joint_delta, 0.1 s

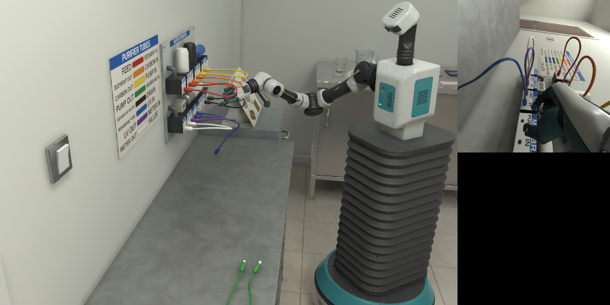R joints 22 50 109 42 -42 -48, 610 -441 1052, 77 -43 -47, 59 77 26, 17, tips 15 24 124, 15 69 126, 7 43 74, -10 41 66, -21 39 59. Torso joints 296. Base. Camera 1438 1318 1668, -40 -82 -40, -90 44 0

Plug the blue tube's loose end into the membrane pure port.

R470518532482510539501t500499500i500500500m500501500r500500500l501500500 B500500500
